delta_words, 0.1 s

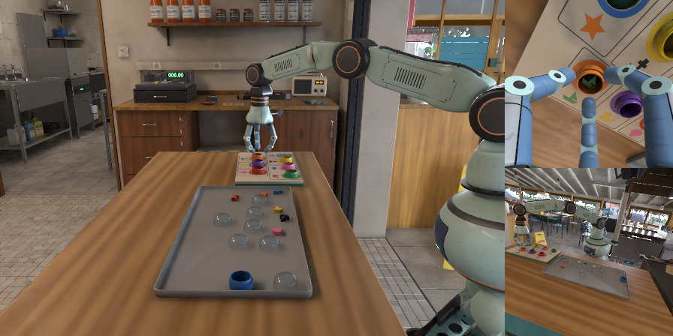R 22 333 1313, -2 100 0, 15 0 -99, 37, tips 0 -26 147, 23 13 146, -23 13 146. Base. Camera 389, 0 30 96, 100 1 0

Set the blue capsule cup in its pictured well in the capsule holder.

R left 1 up 11 near 7 open 13t500492500i506504500m494504500
